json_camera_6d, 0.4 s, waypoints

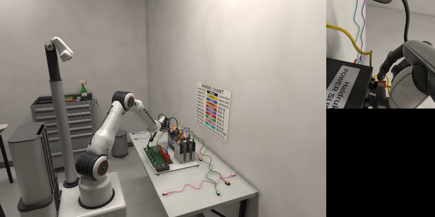R 76 178 1680, 81 32 50, -37 -38 85, 5, tips 20 48 156, 29 83 159, 9 64 89, -14 61 79, -31 59 72. Base. Camera 814, -1 -96 -29
{"arm": {"position": [0.076, 0.178, 1.680], "rotation": [-0.459, 0.868, 0.188, -0.371, -0.380, 0.847], "gripper": 0.005, "thumb": [0.020, 0.048, 0.156], "index": [0.029, 0.083, 0.159], "middle": [0.009, 0.064, 0.089], "ring": [-0.014, 0.061, 0.079], "little": [-0.031, 0.059, 0.072]}, "base": [0.000, 0.000, 0.000]}

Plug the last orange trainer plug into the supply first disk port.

{"arm": {"position": [0.076, 0.178, 1.680], "rotation": [-0.461, 0.868, 0.185, -0.370, -0.377, 0.849], "gripper": 0.000, "thumb": [0.027, 0.071, 0.144], "index": [0.030, 0.059, 0.144], "middle": [0.009, 0.064, 0.089], "ring": [-0.015, 0.062, 0.079], "little": [-0.030, 0.059, 0.072]}, "base": [0.000, 0.000, 0.000]}
